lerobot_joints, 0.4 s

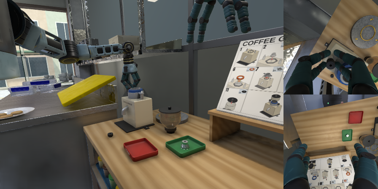R joints 98 12 -74 57 -93 109 136, 565 -78 389, 0 0 -100, 0 100 0, 112, tips 19 -66 131, 19 66 131, -19 66 131, -19 -66 131. L joints 60 61 -51 66 -111 91 -49, 532 510 203, 7 5 -100, 67 -74 1, 6, tips 18 14 129, 19 -8 126, -19 -18 130, -19 18 131. Torso joints 738. Base. Camera 256 -387 324, 35 92 -18, 93 -36 -6
{"right_j1.pos": 98.3, "right_j2.pos": 11.9, "right_j3.pos": -74.2, "right_j4.pos": 57.0, "right_j5.pos": -92.7, "right_j6.pos": 109.0, "right_j7.pos": 135.8, "right_grip.pos": 100, "right_thumb_x.pos": 18.6, "right_thumb_y.pos": -65.8, "right_thumb_z.pos": 131.2, "right_index_x.pos": 18.6, "right_index_y.pos": 65.7, "right_index_z.pos": 131.2, "right_middle_x.pos": -18.6, "right_middle_y.pos": 65.7, "right_middle_z.pos": 131.2, "right_ring_x.pos": -18.6, "right_ring_y.pos": -65.7, "right_ring_z.pos": 131.2, "left_j1.pos": 60.1, "left_j2.pos": 61.0, "left_j3.pos": -50.7, "left_j4.pos": 65.6, "left_j5.pos": -110.9, "left_j6.pos": 91.3, "left_j7.pos": -49.3, "left_grip.pos": 5, "left_thumb_x.pos": 18.3, "left_thumb_y.pos": 14.2, "left_thumb_z.pos": 128.6, "left_index_x.pos": 18.6, "left_index_y.pos": -7.7, "left_index_z.pos": 126.4, "left_middle_x.pos": -18.6, "left_middle_y.pos": -18.1, "left_middle_z.pos": 130.3, "left_ring_x.pos": -18.6, "left_ring_y.pos": 18.1, "left_ring_z.pos": 130.8, "t1.pos": 738.1, "forward.pos": 0.0, "left.pos": 0.0, "turn_left.pos": 0.0}

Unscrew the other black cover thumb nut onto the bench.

{"right_j1.pos": 98.3, "right_j2.pos": 12.0, "right_j3.pos": -74.2, "right_j4.pos": 57.1, "right_j5.pos": -92.7, "right_j6.pos": 109.0, "right_j7.pos": 135.8, "right_grip.pos": 100, "right_thumb_x.pos": 18.6, "right_thumb_y.pos": -65.8, "right_thumb_z.pos": 131.2, "right_index_x.pos": 18.6, "right_index_y.pos": 65.7, "right_index_z.pos": 131.2, "right_middle_x.pos": -18.6, "right_middle_y.pos": 65.7, "right_middle_z.pos": 131.2, "right_ring_x.pos": -18.6, "right_ring_y.pos": -65.7, "right_ring_z.pos": 131.2, "left_j1.pos": 59.0, "left_j2.pos": 59.9, "left_j3.pos": -48.2, "left_j4.pos": 65.1, "left_j5.pos": -114.5, "left_j6.pos": 97.0, "left_j7.pos": 9.2, "left_grip.pos": 0, "left_thumb_x.pos": 18.3, "left_thumb_y.pos": -6.5, "left_thumb_z.pos": 115.7, "left_index_x.pos": 18.6, "left_index_y.pos": 20.6, "left_index_z.pos": 104.9, "left_middle_x.pos": -18.6, "left_middle_y.pos": 20.8, "left_middle_z.pos": 104.4, "left_ring_x.pos": -18.6, "left_ring_y.pos": -22.8, "left_ring_z.pos": 103.8, "t1.pos": 738.2, "forward.pos": -0.1, "left.pos": 0.0, "turn_left.pos": 0.0}
